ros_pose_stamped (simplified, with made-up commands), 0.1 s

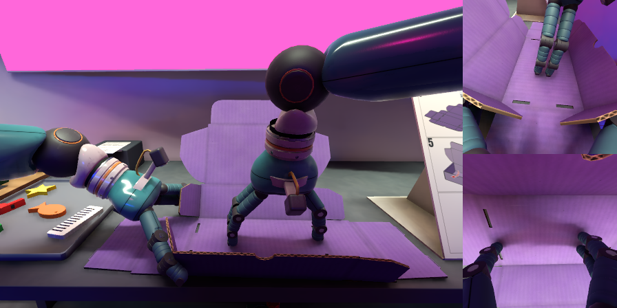R 510 -70 19, 19 2 -98, -2 100 2, 120, tips 0 -70 146, 12 68 146, -12 68 147. L 516 50 19, 0 -83 -56, -100 -1 2, 126, tips 0 101 126, 12 -104 127, -12 -89 137. Base. Head 0 17. Camera 200 0 246, 96 0 -30, 0 -100 0
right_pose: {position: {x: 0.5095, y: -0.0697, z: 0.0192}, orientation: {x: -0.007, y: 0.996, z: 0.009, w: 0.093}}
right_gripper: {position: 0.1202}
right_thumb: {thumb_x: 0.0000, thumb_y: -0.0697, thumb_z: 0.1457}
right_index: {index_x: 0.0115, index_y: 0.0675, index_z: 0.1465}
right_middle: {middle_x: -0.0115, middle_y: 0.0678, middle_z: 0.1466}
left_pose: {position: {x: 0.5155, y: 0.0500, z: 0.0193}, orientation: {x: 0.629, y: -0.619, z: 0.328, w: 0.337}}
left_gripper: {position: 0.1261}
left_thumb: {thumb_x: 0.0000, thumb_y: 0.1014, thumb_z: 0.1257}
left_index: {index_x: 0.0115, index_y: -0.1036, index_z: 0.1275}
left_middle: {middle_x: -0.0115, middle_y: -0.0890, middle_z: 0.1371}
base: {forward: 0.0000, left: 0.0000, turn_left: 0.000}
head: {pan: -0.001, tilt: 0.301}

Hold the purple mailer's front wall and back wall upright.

right_pose: {position: {x: 0.5052, y: -0.0728, z: 0.0059}, orientation: {x: -0.005, y: 0.996, z: 0.005, w: 0.087}}
right_gripper: {position: 0.1053}
right_thumb: {thumb_x: 0.0000, thumb_y: -0.0618, thumb_z: 0.1478}
right_index: {index_x: 0.0115, index_y: 0.0543, index_z: 0.1496}
right_middle: {middle_x: -0.0115, middle_y: 0.0679, middle_z: 0.1472}
left_pose: {position: {x: 0.5123, y: 0.0487, z: 0.0268}, orientation: {x: 0.622, y: -0.609, z: 0.334, w: 0.362}}
left_thumb: {thumb_x: 0.0000, thumb_y: 0.1022, thumb_z: 0.1252}
left_index: {index_x: 0.0115, index_y: -0.1026, index_z: 0.1288}
left_middle: {middle_x: -0.0115, middle_y: -0.0770, middle_z: 0.1451}
base: {forward: 0.0000, left: 0.0001, turn_left: 0.000}
